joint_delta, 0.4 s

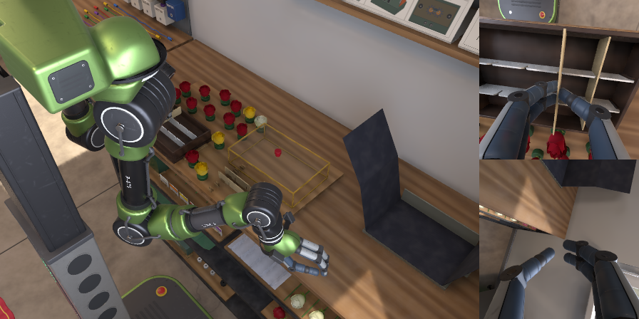R joints 58 -17 138 0 -110 0, 281 -537 247, 42 -67 -61, 33 -51 79, 13, tips 0 -15 146, 12 14 146, -12 14 147. L joints 15 0 98 -33 -89 -106, 454 367 72, 0 -9 -100, -1 100 -9, 0, tips 0 5 144, 12 -7 146, -12 -8 146. Torso joints 780. Base. Camera -203 -835 1164, 46 53 -71, 74 -68 -3

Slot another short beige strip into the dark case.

R499500500500500501499t500500500i500500500m500500500 L499500480500516512500t500472482i500526485m500527484 B500500500
